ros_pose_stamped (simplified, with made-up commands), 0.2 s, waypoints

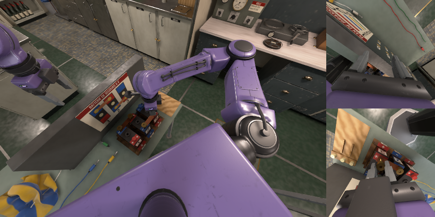R 355 -98 174, 0 0 -100, -93 36 0, 25. L 502 198 323, 0 0 -100, 88 -48 0, 66. Base. Head -27 62. Camera 107 -30 666, 42 -22 -88, -46 -89 0
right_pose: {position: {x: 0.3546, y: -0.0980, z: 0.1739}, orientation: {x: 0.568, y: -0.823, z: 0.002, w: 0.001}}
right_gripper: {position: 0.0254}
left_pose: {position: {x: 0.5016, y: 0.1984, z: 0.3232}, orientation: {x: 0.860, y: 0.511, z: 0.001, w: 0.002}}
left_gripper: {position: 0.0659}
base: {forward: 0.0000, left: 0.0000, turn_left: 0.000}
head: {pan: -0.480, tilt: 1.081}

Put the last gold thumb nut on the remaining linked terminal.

right_pose: {position: {x: 0.3548, y: -0.1003, z: 0.1658}, orientation: {x: 0.568, y: -0.823, z: -0.004, w: -0.001}}
right_gripper: {position: 0.0117}
left_pose: {position: {x: 0.5016, y: 0.1982, z: 0.3232}, orientation: {x: 0.860, y: 0.511, z: 0.002, w: 0.002}}
